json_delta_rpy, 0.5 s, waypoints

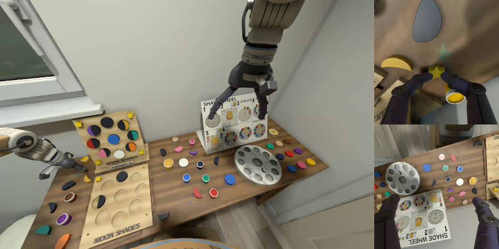R 385 -139 390, 0 0 -100, 0 100 0, 126, tips 0 -74 146, 0 74 147. L 403 536 16, 18 -8 -98, 42 91 0, 12, tips 0 15 145, 0 -14 146. Base. Camera 100 3 621, 72 0 -69, 1 -100 0

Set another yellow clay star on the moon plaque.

{"right": {"position": {"x": 0.2, "y": 0.1, "z": 0.0}, "rotation": {"roll": 0.1, "pitch": -0.1, "yaw": 0.0}}, "left": {"position": {"x": -21.2, "y": -25.9, "z": 40.8}, "rotation": {"roll": 0.0, "pitch": 0.0, "yaw": 0.3}, "grip": 0.00, "thumb": {"thumb_x": 0.0, "thumb_y": -4.2, "thumb_z": -1.7}, "index": {"index_x": 0.0, "index_y": 5.8, "index_z": -2.1}}, "base": {"forward": 0.2, "left": 0.0, "turn_left": 0.0}}
